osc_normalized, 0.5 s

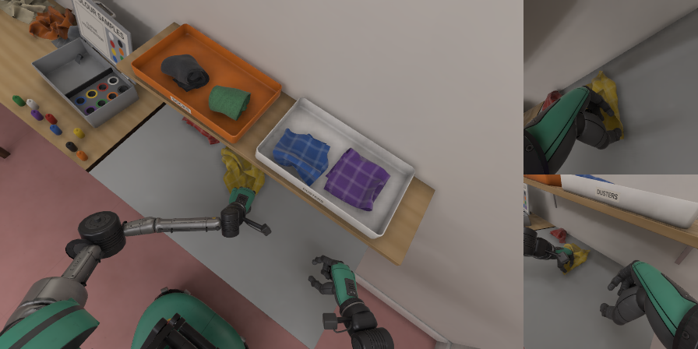R 507 -147 204, -4 48 -88, 93 34 14, 16, tips 15 25 124, 15 68 125, 6 43 74, -10 40 66, -22 39 59. L 592 131 30, 9 2 -100, -95 -29 -9, 14, tips 15 -26 125, 16 -67 125, 7 -43 75, -9 -40 66, -21 -39 59. Base. Camera 322 3 978, 38 15 -91, 58 -81 11

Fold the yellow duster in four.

[0.000, 0.000, 0.000, 0.000, 0.000, 0.000, 0.67, 0.000, 0.000, 0.000, 0.000, 0.000, 0.000, 0.000, 0.000, 0.000, 0.000, 0.000, 0.000, 0.000, 0.000, 0.000, 0.002, -0.002, -0.054, 0.000, 0.000, 0.000, 0.72, 0.000, 0.000, 0.000, 0.000, 0.000, 0.000, 0.000, 0.000, 0.000, 0.000, 0.000, 0.000, 0.000, 0.000, 0.000, 0.000, 0.000, 0.000]
